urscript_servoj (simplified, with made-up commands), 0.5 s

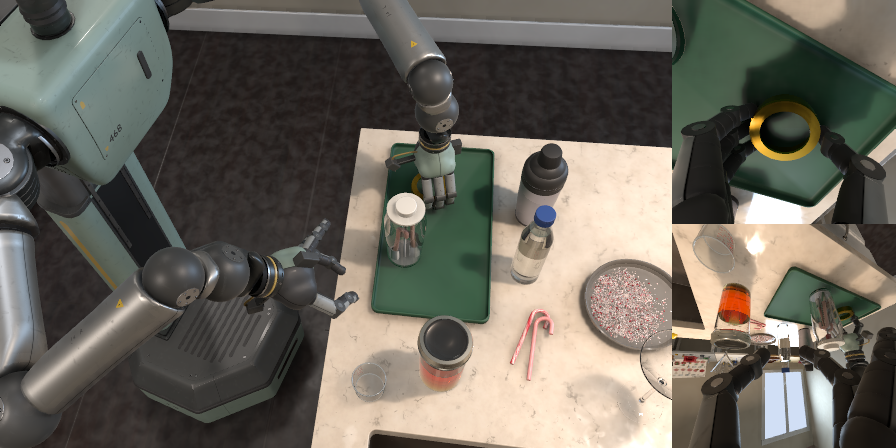R joints 68 54 -49 119 -72 -11 11, 583 -133 223, 49 50 -71, -71 71 1, 33, tips 0 -26 146, 23 100 132, 0 25 149, -23 100 132. L joints 98 29 -117 78 -69 11 85, 615 223 22, 1 -1 -100, -58 81 -1, 71, tips 0 45 145, 23 -38 147, 0 -43 147, -23 -35 146. Torso joints 791. Camera 823 -532 1160, -27 45 -85, 91 40 -7
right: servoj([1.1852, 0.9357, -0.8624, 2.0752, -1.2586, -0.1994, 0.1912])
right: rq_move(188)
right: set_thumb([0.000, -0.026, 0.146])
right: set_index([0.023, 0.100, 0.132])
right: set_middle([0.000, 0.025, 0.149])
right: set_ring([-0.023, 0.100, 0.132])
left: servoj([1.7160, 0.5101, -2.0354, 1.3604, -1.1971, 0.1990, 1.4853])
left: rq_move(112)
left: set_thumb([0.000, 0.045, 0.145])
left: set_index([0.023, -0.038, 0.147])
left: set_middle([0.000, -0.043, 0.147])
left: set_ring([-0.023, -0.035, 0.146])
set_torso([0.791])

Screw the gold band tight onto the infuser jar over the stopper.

right: rq_move(1)
right: set_thumb([0.000, -0.076, 0.145])
right: set_index([0.023, 0.074, 0.146])
right: set_middle([0.000, 0.074, 0.146])
right: set_ring([-0.023, 0.074, 0.146])
left: servoj([1.7149, 0.5083, -2.0373, 1.3591, -1.1982, 0.1979, 1.4848])
left: rq_move(142)
left: set_thumb([0.000, 0.029, 0.143])
left: set_index([0.023, -0.028, 0.145])
left: set_middle([0.000, -0.028, 0.145])
left: set_ring([-0.023, -0.030, 0.146])
